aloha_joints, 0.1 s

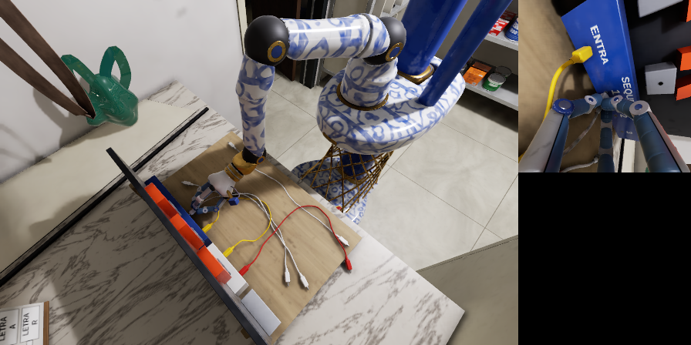R joints 15 68 6 106 -10 -62 42, 681 -72 64, 93 -2 -37, 24 -73 64, 2, tips 0 -12 146, 2 1 141, -10 9 146. Torso joints 588. Base. Camera 678 315 772, -28 -44 -85, -79 61 -6
[0.259, 1.190, 0.099, 1.858, -0.167, -1.081, 0.726, 0.02, 0.000, -0.012, 0.146, 0.002, 0.001, 0.141, -0.010, 0.009, 0.146, 0.588, 0.000, 0.000, 0.000]

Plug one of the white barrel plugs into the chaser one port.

[0.329, 1.190, 0.146, 1.827, -0.269, -1.015, 0.858, 0.00, 0.000, 0.002, 0.138, -0.007, -0.004, 0.135, 0.008, -0.004, 0.134, 0.588, 0.000, 0.000, 0.000]
